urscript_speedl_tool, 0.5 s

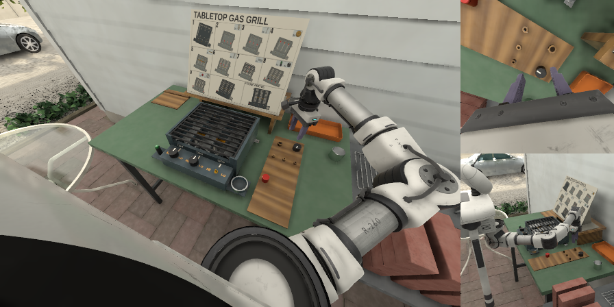R 281 443 491, 0 100 0, -26 0 96, 52. Base. Head 24 50. Camera 1425, 0 77 64, 100 0 0

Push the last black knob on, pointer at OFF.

speedl(in_tool([-0.077, 0.001, 0.123, 0.00, 0.00, 0.00]), a=5)
rq_move(135)
set_base([0.000, 0.000, 0.000])
set_head([0.00, 0.00])
